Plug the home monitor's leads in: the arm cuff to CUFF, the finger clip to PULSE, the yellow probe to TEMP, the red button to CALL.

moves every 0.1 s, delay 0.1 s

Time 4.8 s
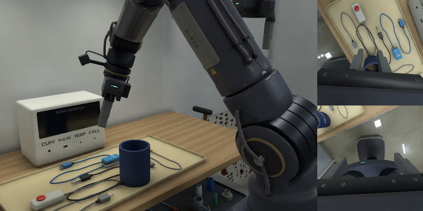C515 R563519455500600500590500544110e636464427 L459573438469595489470501595031e501480380

L474550516497472508500
L476550515497473507500e484545551
L481544512498478506500e486543541
L487538508498484504500
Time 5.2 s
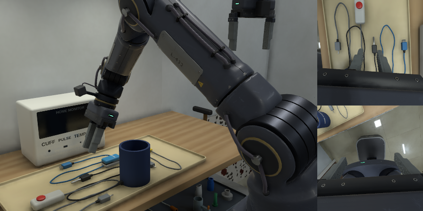C515 R563519455500600500590500544110e636464427 L450592444468591474439501579031e495492396

L494525504499492502500
L498516501500497501500
L500507500
hold
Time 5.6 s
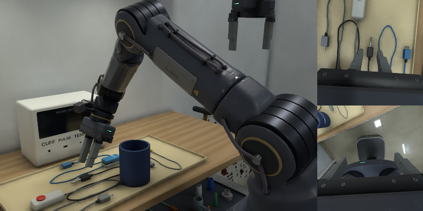C515 R563519454500600500590500544110e636464427 L447602446469590469431500572031e492503405

R501500500
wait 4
L502498499
hold
hold
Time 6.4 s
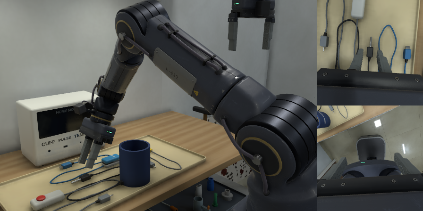C515 R562519455500600500590500544110e636464427 L447602446468590470431500572031e492503405

hold
L501503500
L500507500
L499511500
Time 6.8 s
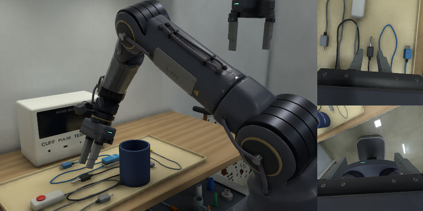C515 R563519455500600500590500544110e636464427 L447603446468590470431500572031e492504406

L499513500
L501515500
L501516499
L501513499
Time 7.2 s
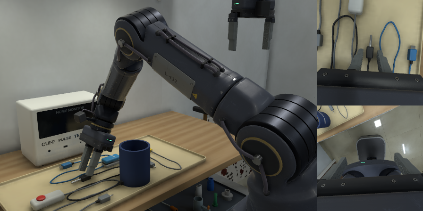C515 R562519455500600500590500544110e636464427 L447610446468590469431500572031e491507408

L501509499
L501503500
hold
L501499500500500500469
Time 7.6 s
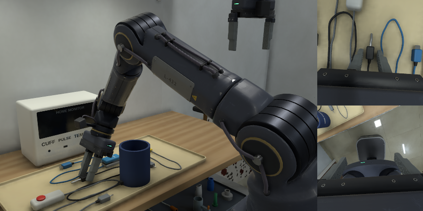C515 R563519455500600500590500544110e636464427 L447613446468590470431500572031e491510409

hold
hold
hold
hold
hold
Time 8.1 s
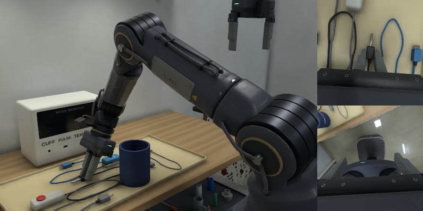C515 R562519455500600500590500544110e636464427 L447613446468590470431500572017e491510409

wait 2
L501496499
L501491499
L501484500500501501500
L499479501500504500500
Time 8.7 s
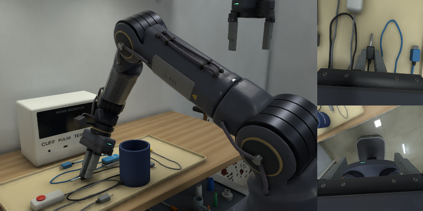C515 R562519455500600500590500544110e636464427 L447610446468590470431500573017e491508408

L496476502500509500500
L493476502500514500500
L490477504500520500500e497487484
L486479506500525500500
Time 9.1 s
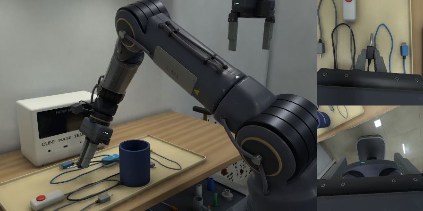C515 R563519455500600500590500544110e636464427 L444601447464590475444500583017e492503405

L485484507501527500500
L485487507501529500500
L487491507500528500500
L487494507500528500500
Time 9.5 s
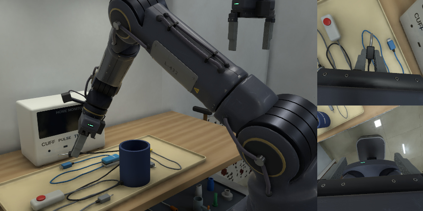C515 R563519455500600500590500544110e636464427 L438595450457590492481500598017e490498397

L487496507500528500500
L487496507501528500500
L488497507501528500500
L488500507500528500500
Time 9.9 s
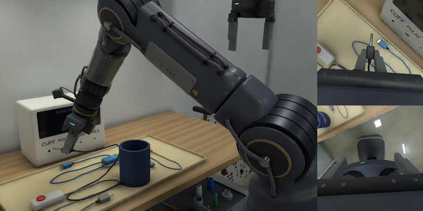C515 R562519455500600500590500544110e636464427 L432594453458590510522500598017e487497390

L488505507500529500500e481516481
L489509507500528500500e479522481
L489511507500525500500
L491513507500521500500
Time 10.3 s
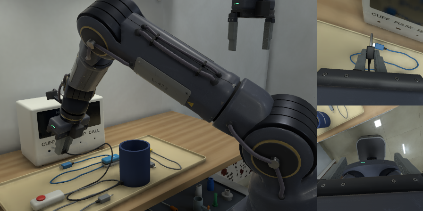C515 R562519455500600500590500544110e636464427 L426597456466590525559500581017e480503382

L493513507500514500500
L494512506500509500500
L496509505
L498505502
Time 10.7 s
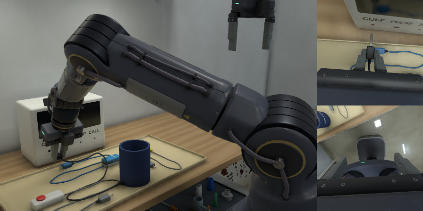C515 R562519455500600500590500544110e636464427 L423603459472591531574500568017e474513380

L500502501
hold
hold
hold
L501496501501500501500
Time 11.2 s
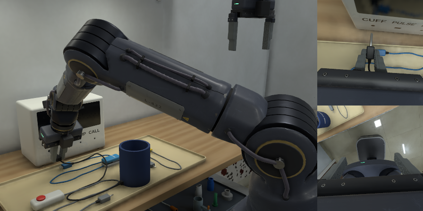C515 R562519455500600500590500544110e636464427 L422604460472591531574500568017e474515381

L500495503
L498496504500500501500
L497498505
L496498506
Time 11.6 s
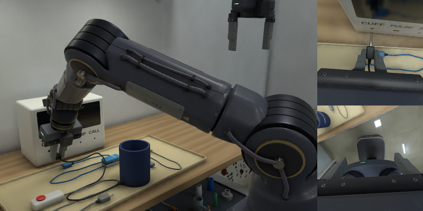C515 R562519455500600500590500544110e636464427 L421603461471590532574500568017e474515381

L496499506
L496499505
L496499504
L498498503
